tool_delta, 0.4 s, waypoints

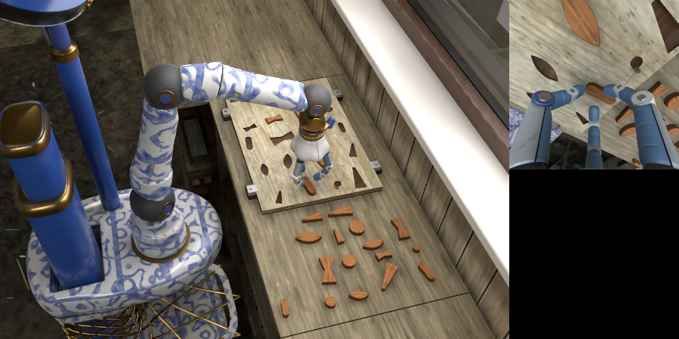R 128 1091 950, -1 100 0, 40 1 -92, 34, tips 0 -25 147, 22 12 146, -22 13 146. Base. Camera 1943, 0 75 66, 100 0 0

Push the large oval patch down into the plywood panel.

R501507498500500500485t500509500i493496500m507496500 B500500500
